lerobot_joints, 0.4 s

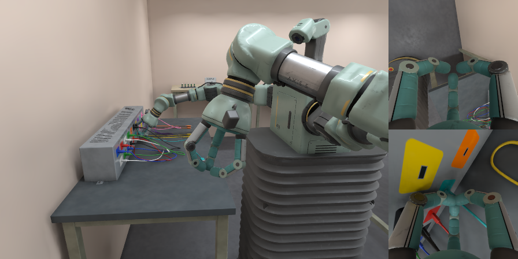R joints 89 49 -104 52 -96 47 -7, 720 -498 48, 61 -1 -79, -79 3 -61, 0, tips 0 -2 132, 6 6 132, -6 6 132. L joints 131 73 -101 119 -129 124 21, 419 409 269, 36 13 -93, 87 32 38, 12, tips 0 14 132, 12 -7 132, -12 -7 133. Torso joints 278. Base. Camera 459 828 487, -4 -95 -30, -100 4 -2
{"right_j1.pos": 88.7, "right_j2.pos": 49.1, "right_j3.pos": -103.8, "right_j4.pos": 51.6, "right_j5.pos": -96.2, "right_j6.pos": 46.5, "right_j7.pos": -6.8, "right_grip.pos": 0, "right_thumb_x.pos": 0.0, "right_thumb_y.pos": -2.0, "right_thumb_z.pos": 131.7, "right_index_x.pos": 6.3, "right_index_y.pos": 6.2, "right_index_z.pos": 132.2, "right_middle_x.pos": -6.3, "right_middle_y.pos": 6.0, "right_middle_z.pos": 132.1, "left_j1.pos": 131.4, "left_j2.pos": 73.2, "left_j3.pos": -100.9, "left_j4.pos": 119.4, "left_j5.pos": -129.2, "left_j6.pos": 124.1, "left_j7.pos": 20.9, "left_grip.pos": 9, "left_thumb_x.pos": 0.0, "left_thumb_y.pos": 14.4, "left_thumb_z.pos": 132.5, "left_index_x.pos": 12.2, "left_index_y.pos": -7.1, "left_index_z.pos": 132.5, "left_middle_x.pos": -12.1, "left_middle_y.pos": -7.3, "left_middle_z.pos": 132.6, "t1.pos": 277.5, "forward.pos": 0.0, "left.pos": 0.0, "turn_left.pos": 0.0}

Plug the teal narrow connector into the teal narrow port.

{"right_j1.pos": 88.7, "right_j2.pos": 49.5, "right_j3.pos": -104.1, "right_j4.pos": 52.9, "right_j5.pos": -97.1, "right_j6.pos": 45.9, "right_j7.pos": -5.6, "right_grip.pos": 3, "right_thumb_x.pos": 0.0, "right_thumb_y.pos": -14.5, "right_thumb_z.pos": 132.6, "right_index_x.pos": 11.8, "right_index_y.pos": 7.0, "right_index_z.pos": 131.6, "right_middle_x.pos": -11.8, "right_middle_y.pos": 6.7, "right_middle_z.pos": 131.5, "left_j1.pos": 128.9, "left_j2.pos": 73.4, "left_j3.pos": -98.9, "left_j4.pos": 121.2, "left_j5.pos": -124.8, "left_j6.pos": 118.7, "left_j7.pos": 17.1, "left_grip.pos": 9, "left_thumb_x.pos": 0.0, "left_thumb_y.pos": 14.4, "left_thumb_z.pos": 132.6, "left_index_x.pos": 12.2, "left_index_y.pos": -7.3, "left_index_z.pos": 133.0, "left_middle_x.pos": -12.1, "left_middle_y.pos": -7.5, "left_middle_z.pos": 133.1, "t1.pos": 277.5, "forward.pos": 0.0, "left.pos": 0.0, "turn_left.pos": 0.0}
